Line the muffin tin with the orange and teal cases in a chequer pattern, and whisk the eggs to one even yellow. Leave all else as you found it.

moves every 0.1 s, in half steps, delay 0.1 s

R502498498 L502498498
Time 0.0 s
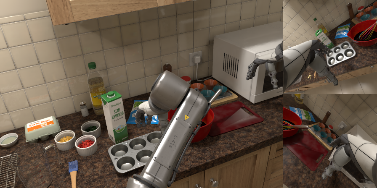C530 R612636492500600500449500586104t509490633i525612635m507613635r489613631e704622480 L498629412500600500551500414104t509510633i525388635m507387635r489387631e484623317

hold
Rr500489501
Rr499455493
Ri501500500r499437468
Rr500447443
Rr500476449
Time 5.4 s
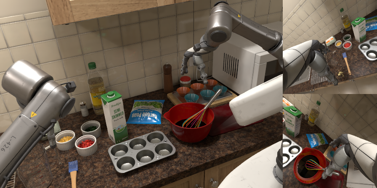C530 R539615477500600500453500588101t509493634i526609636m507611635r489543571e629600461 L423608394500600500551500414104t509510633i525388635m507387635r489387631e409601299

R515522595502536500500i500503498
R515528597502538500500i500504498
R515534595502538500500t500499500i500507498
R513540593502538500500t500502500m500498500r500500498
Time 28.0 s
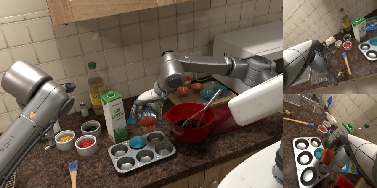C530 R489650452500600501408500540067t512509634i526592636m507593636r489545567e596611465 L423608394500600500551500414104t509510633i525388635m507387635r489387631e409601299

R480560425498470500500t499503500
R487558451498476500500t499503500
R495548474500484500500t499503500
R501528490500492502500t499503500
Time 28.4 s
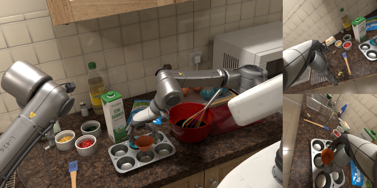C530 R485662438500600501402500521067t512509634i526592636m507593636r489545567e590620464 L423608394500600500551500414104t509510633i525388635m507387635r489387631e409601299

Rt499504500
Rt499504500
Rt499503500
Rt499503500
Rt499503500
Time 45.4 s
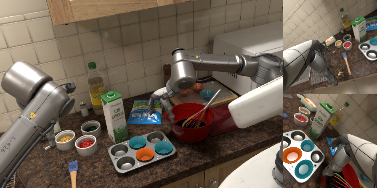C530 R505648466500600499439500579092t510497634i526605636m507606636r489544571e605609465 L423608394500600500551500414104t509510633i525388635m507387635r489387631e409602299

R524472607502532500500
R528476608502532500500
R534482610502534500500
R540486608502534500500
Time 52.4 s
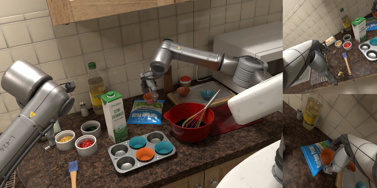C530 R492652503501600501453500588067t512508634i526591635m507592635r489545567e590612464 L423608394500600500551500414104t509510633i525388635m507387635r489387631e410600298

R492512385498466500500
R500516384498464500500
R506520386498464500500
R512528390498466500500
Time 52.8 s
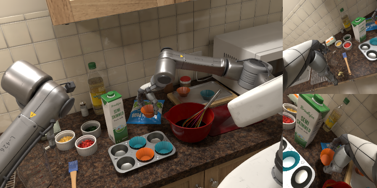C530 R491655482500600501435499576067t512508634i526591635m507592635r489545567e594614465 L423608394500600500551500414104t509510633i525388635m507387635r489387631e410601299

R513534397498468500500
R512538425496474500500
R508538454496480500500
R507524480
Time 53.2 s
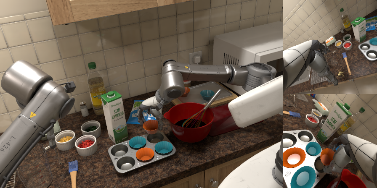C530 R493663463500600501420500560067t512508634i526591635m507592635r489545567e599619465 L423608394500600500551500414104t509510633i525388635m507387635r489387631e410601299

R504508492498496500500
hold
hold
R504498500
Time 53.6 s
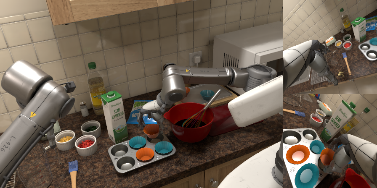C530 R493664462501600500419501558067t512508634i526591635m507592635r489545567e599620465 L423608394500600500551500414104t509510633i525388635m507387635r489387631e410601299

hold
R504500502
R504500504
hold
hold
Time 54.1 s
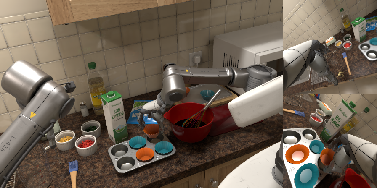C530 R493664463501600500419501558067t512508634i526591635m507592635r489545567e599620465 L423608394500600500551500414104t509510633i525388635m507387635r489387631e410601299

hold
R510516505
R516532509502500502500
R516538509
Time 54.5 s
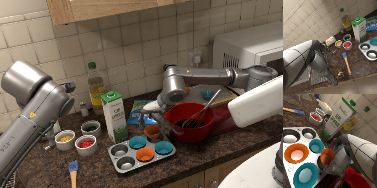C530 R494668464500600500419500558067t512508634i526591635m507592635r489545567e601622465 L423608394500600500551500414104t509510633i525388635m507387635r489387631e410601299

R512534507
R508526502
R504518500
hold
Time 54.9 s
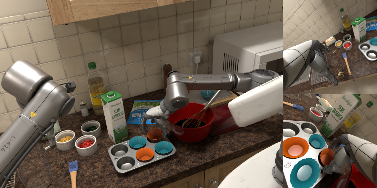C530 R496674465500600500419500558067t512508634i526591635m507592635r489545567e603625465 L423608394500600500551500414104t509510633i525388635m507387635r489387631e410601299

R502502498
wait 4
R502498498
hold
hold
Rt500502500i500499500m500499500
Rt500501500i500499500m500499500
Rt500499500i500501500m500501500
hold
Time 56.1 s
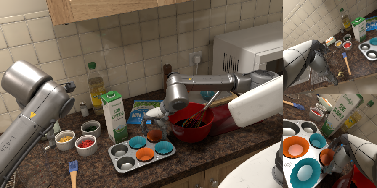C530 R495674465500600500419500558068t511507634i526591635m507592635r489545567e603626465 L423608394500600500551500414104t509510633i525388635m507387635r489387631e410601299

Rt500499500i500502500m500502500
Rt500498500i500502500
Rt499495500i500505500m500505500
Rt499493500i500509500m500508500r500499502
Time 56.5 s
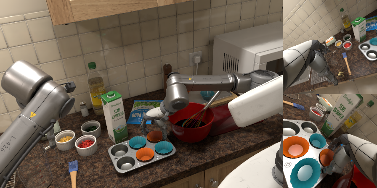C530 R495674465500600500419500558072t511506634i526594635m507594635r489545567e603626465 L423608394500600500551500414104t509510633i525388635m507387635r489387631e410601299

Rt499491500i500511500m500511500r500499503
Rt499494500r500499503
Rr500500502
hold
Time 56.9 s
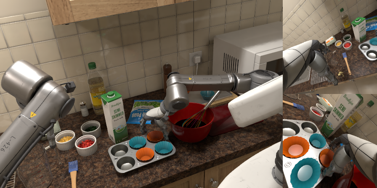C530 R495674465500600500419500558093t510496634i526605635m507605635r489543570e603626465 L423608394500600500551500414104t509510633i525388635m507387635r489387631e410601299

Rr500500501
hold
R502486498
R500466498
R500436500500506500500e490474501
R502408506500512500500e484456501
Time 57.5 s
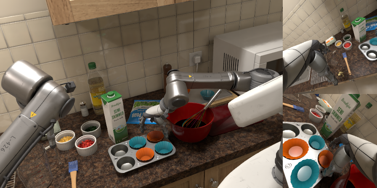C530 R495670465500600500419500558093t510496634i526605635m507605635r489543571e602624465 L423608394500600500551500414104t509510633i525388635m507387635r489387631e410601299

R515398521500516500500e500448504
R538404542500520500500
R557420561500520500500
R570438572500518500500
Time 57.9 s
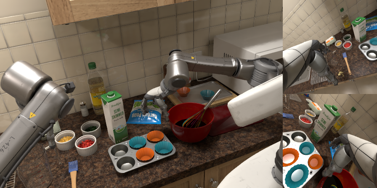C530 R501649472500600500428500569093t510496634i526605635m507605635r489543571e606612465 L423608394500600500551500414104t509510633i525388635m507387635r489387631e410601299

R578454576500518500500
R582466580500520500500
R582476580500520500500
R582482580500520500500
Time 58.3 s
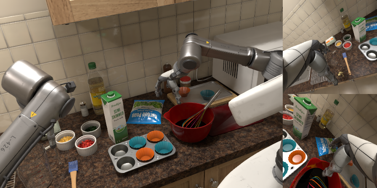C530 R515641487499600500437500577093t510496634i526605635m507605635r489543571e616608465 L423608394500600500551500414104t509510633i525388635m507387635r489387631e410601299

R584490581500520498500
R586496583500518498500
R586502583502518500500
R584506581502520500500
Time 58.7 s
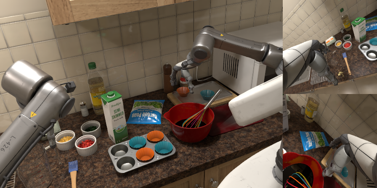C530 R534640506500600500449500586093t510496634i526605635m507605635r489543571e630607462 L423608394500600500551500414104t509510633i525388635m507387635r489387631e410601299

R584514579500520500500
R584520581500520500500
R580530578502520500500
R578540574502520500500
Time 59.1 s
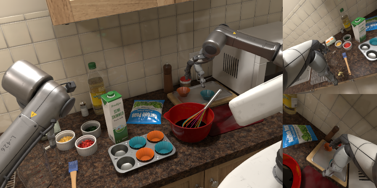C530 R549643521500600499460500592093t510496634i526605635m507605635r489543571e636608460 L423608394500600500551500414104t509510633i525388635m507387635r489387631e410601299

R573554568502518500500
R565566560502518498500
R550572545502516498500
R527564523502514500500
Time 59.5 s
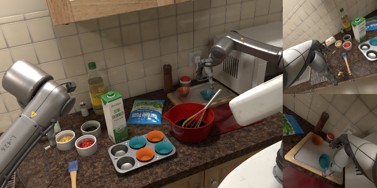C530 R564656535500600500473500596093t510496634i526605635m507605635r489543571e640612459 L424608394500600500551500414104t509510633i525388635m507387635r489387631e410601299

R510544507
R502518498500504500500
hold
hold
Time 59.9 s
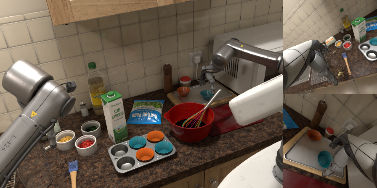C530 R566664538500600500478500598093t510496634i526605635m507605635r489543571e641615458 L424608394500600500551500414104t509510633i525388635m507387635r489387631e410601299

hold
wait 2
R498498498
hold
hold
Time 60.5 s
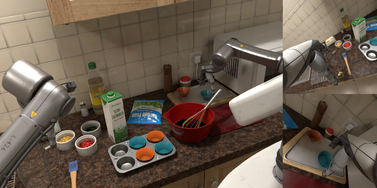C530 R566664538500600500478500598093t510496634i526605635m507605635r489543571e640615459 L424608394500600500551500414104t509510633i525388635m507387635r489387631e410601299

hold
R500510496t501504500i500495500m499497500
R500522496t501507500i500492500m499493500
R502528498t502510500i500489500m500490500
R502526498t502510500i500494500m500489500
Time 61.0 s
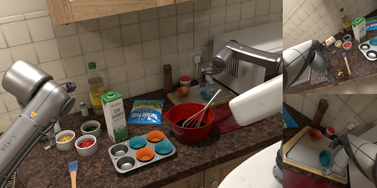C530 R566667538500600500478500598082t511501634i526599635m507601635r489543571e641616459 L424608394500600500551500414104t509510633i525388635m507387635r489387631e410601299

R502522498t501505500i500494500m500495500
R500512498502500500500t501505500i500496500m500495500
R502504498m500499499r500500499
Rr500500498
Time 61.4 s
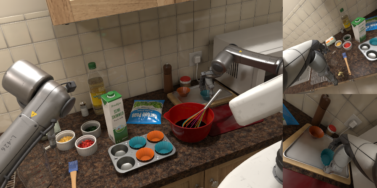C530 R566671538500600500478500598068t512508634i526592635m507593635r489543571e641618459 L424608394500600500551500414104t509510633i525388635m507387635r489387631e410601299

R502500498m500499500r500500497
hold
R500500498r500501498
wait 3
R502478498
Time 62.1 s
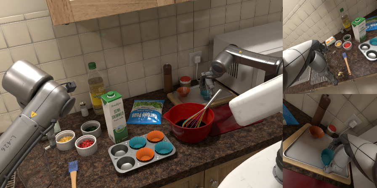C530 R566671538500600500478500598068t512508634i526592635m507594635r489544567e641618458 L424608394500600500551500414104t509510633i525388635m507387635r489387631e410601299

R500454496
R493424490500496500500
R483406479500494500500
R470400466500492500500
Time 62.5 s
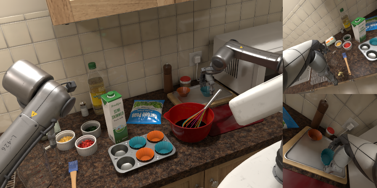C530 R565660536500600500476500597068t512508634i526592635m507594635r489544567e641613458 L424608394500600500551500414104t509510633i525388635m507387635r489387631e410601299

R460406454500492500500
R447420441500492500500
R441432435500494500500e469482510
R436444428498492500500e463484512
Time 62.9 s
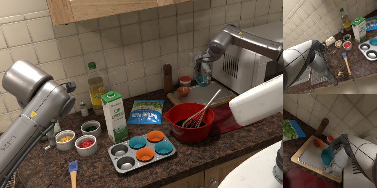C530 R556642527500600501471499596068t512508634i526592635m507594635r489544567e638606459 L424608394500600500551500414104t509510633i525388635m507387635r489387631e410601299

R432450424498492500500
R428460422498492500500
R428466420500492500500
R426472418500492500500
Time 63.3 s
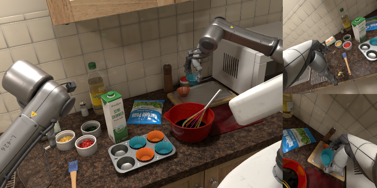C530 R543634513500600500467500594068t512508634i526592635m507594635r489544567e632603461 L423608394500600500551500414104t509510633i525388635m507387635r489387631e410601299

R428476418500492500500
R426482418498492500500
R426486418498492500500
R426492418498492500500
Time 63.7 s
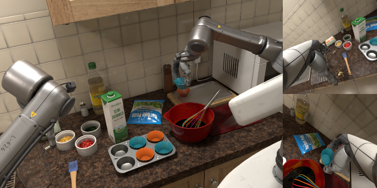C530 R528629496500600501462499592068t512508634i526592635m507594635r489544567e622600463 L423608394500600500551500414104t509510633i525388635m507387635r489387631e410601299

R426496416500492500500
R426500418500492500500
R426500418500492500500
R426506418498492500500e418506500
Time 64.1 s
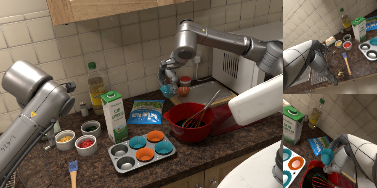C530 R512628480500600501457500590068t512508634i526592635m507594635r489544567e608598464 L423608394500600500551500414104t509510633i525388635m507387635r489387631e410601299

R428512416498492500500
R428518418500492502500
R430520420500494502500
R430526420500494502500
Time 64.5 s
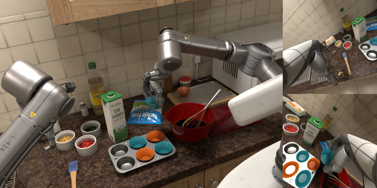C530 R494632461500600500451500587068t512508634i526592635m507594635r489544567e587598462 L423608394500600500551500414104t509510633i525388635m507387635r489387631e410601299

R432532422500492500500
R434538424500492500500
R436546427498492502500e423530478
R440556431498492502500e427536476
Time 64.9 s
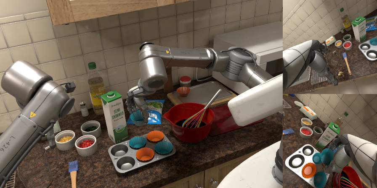C530 R481638446501600500447500585068t512508634i526592635m507594635r489544567e574599459 L423608394500600500551500414104t509510633i525388635m507387635r489387631e410601299

R445566437500492502500e431542474
R457580448500492502500e447548479
R468586460500492502500e459554484
R483574477e476544491
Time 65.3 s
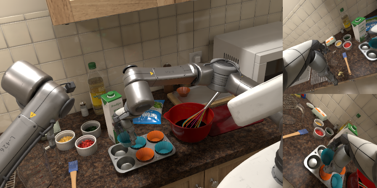C530 R469652433501600500443501582068t512508634i526592635m507594635r489544567e560607454 L423608394500600500551500414104t509510633i525388635m507387635r489387631e410601299

R495554490500496502500e492536498
R500528496e498522500
Re500510500
R504498498500500500500
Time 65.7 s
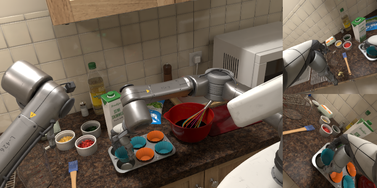C530 R466664430500600500440500580068t512508634i526592635m507594635r489544567e558615453 L423608394500600500551500414104t509510633i525388635m507387635r489387631e409601299

hold
R502502500
R500514500
R500530500
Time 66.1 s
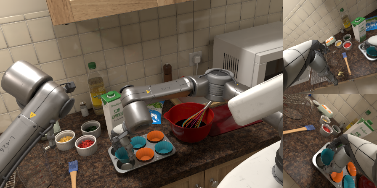C530 R466664430500600500440500580068t512508634i526592635m507594635r489544567e557615453 L423608394500600500551500414104t509510633i525388635m507387635r489387631e410600299

R502538498
R502536498
R502526498502500500500
R502516498
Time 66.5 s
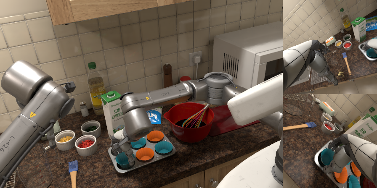C530 R465672430500600500440501580068t512508634i526592635m507594635r489544567e557618453 L423608394500600500551500414104t509510633i525388635m507387635r489387631e410600299

R504508498
hold
hold
hold
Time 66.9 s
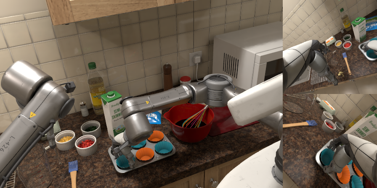C530 R465674430500600501440500580068t512508634i526592635m507594635r489544567e557620453 L423608394500600500551500414104t509510633i525388635m507387635r489387631e409600299

hold
hold
R504498500
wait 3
Rt500501500m500499500
Rt500499500i500499500m500499500
Ri500501500m500501500
hold
Rt500499500i500502500m500502500
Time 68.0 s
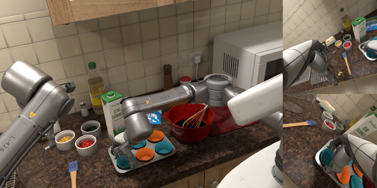C530 R466674430500600501440500580069t512507634i526592635m507594635r489544567e557620453 L423608394500600500551500414104t509510633i525388635m507387635r489387631e409600299

Ri500502500m500502500
Rt499495500i500506500m500505500
Rt499493500i500509500m500508500r500499502
Rt498491500i500511500m500510500r500499503
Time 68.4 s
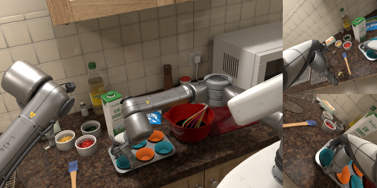C530 R466674430500600500440500580074t511506634i526595635m507597635r489544567e557620453 L423608394500600500551500414104t509510633i525388635m507387635r489387631e409600299

Rm500506500
Rr500500502
hold
Rr500500501
hold
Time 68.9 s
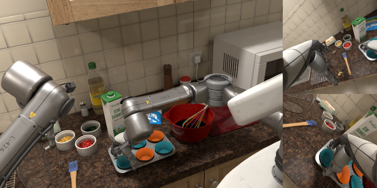C530 R466674430500600500440500580093t510496634i526606635m507606635r489543571e557620453 L423608394500600500551500414104t509510633i525388635m507387635r489387631e410600299

R504486498
R504464498
R512438507500502500500e506476504
R525414519500506500500
R546410534500508500500
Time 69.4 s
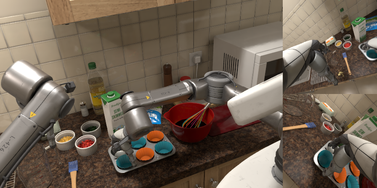C530 R466668431500600501440500580093t510496634i526606635m507606635r489543571e558616453 L423608394500600500551500414104t509510633i525388635m507387635r489387631e410600299

R564418547500506500500
R575434560500506500500
R580444568500506500500 L504498500
R582456572498506500500e589486527
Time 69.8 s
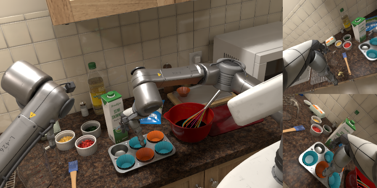C530 R477651440500600501445499583093t510496634i526606635m507606635r489543571e570607459 L423608394500600500551500414104t509510633i525388635m507387635r489387631e410600299

R582464576498506498500e591492523
R582472582500506498500e591498519
R580474584500508500500
R578480586500508500500
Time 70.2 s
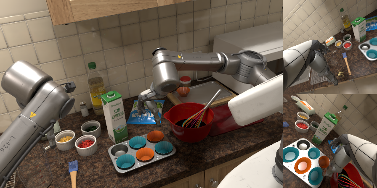C530 R494643456500600500448500585093t510496634i526606635m507606635r489543571e589604464 L423608394500600500551500414104t509510633i525388635m507387635r489387631e410600299

R573484588500506500500
R571488592500506498500
R567492598500506500500
R563494599502508500500
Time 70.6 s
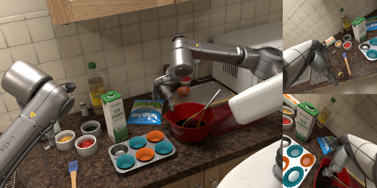C530 R509640475500600500452500588093t510496634i526606635m507606635r489543571e607603465 L423608394500600500551500414104t509510633i525388635m507387635r489387631e410600298

R561498601502508500500
R557500603502506500500
R551506603500506500500
R547510605500508500500
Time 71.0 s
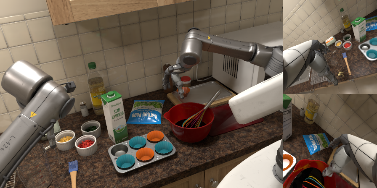C530 R522640499500600500457500590093t510496634i526606635m507606635r489543571e620605464 L423608394500600500551500414104t509510633i525388635m507387635r489387631e410600298

R542514606502508500500
R538518606502506502500
R532522606502506502500
R528528606502506500500
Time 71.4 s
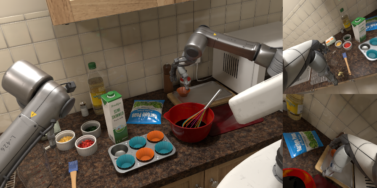C530 R530643519500600499461501592093t510496634i526606635m507606635r489543571e620607464 L423608394500600500551500414104t509510633i525388635m507387635r489387631e410600298

R526538606502508500500
R521550597502508500500
R517562589504506500500
R512566567504506500500
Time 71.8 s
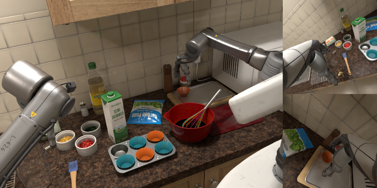C530 R535650541500600498465502594093t510496634i526606635m507606635r489543571e613611465 L423608394500600500551500414104t509510633i525388635m507387635r489387631e410600298

R508562538
R503542514
R500520502502502500500
hold
